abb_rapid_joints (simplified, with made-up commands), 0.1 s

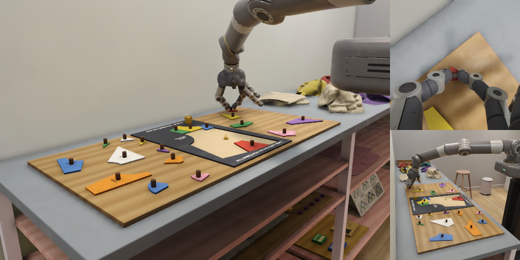R joints 1 88 -53 39 39 53 79, 870 -290 43, 32 -29 -90, -55 -83 7, 7, tips 0 -17 176, 30 121 161, 0 14 179, -30 121 161. Torso joints 808. Base. Camera -153 670 315, 77 -58 -26, -60 -80 -3
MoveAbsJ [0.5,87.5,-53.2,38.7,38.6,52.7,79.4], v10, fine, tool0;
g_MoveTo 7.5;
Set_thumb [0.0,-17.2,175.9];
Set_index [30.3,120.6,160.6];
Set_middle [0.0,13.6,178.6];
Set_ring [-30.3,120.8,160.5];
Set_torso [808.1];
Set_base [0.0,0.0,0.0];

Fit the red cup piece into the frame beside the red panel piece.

g_MoveTo 0.0;
Set_thumb [0.0,-12.3,173.3];
Set_index [30.3,121.6,160.1];
Set_middle [0.0,4.7,174.0];
Set_ring [-30.3,121.3,160.0];
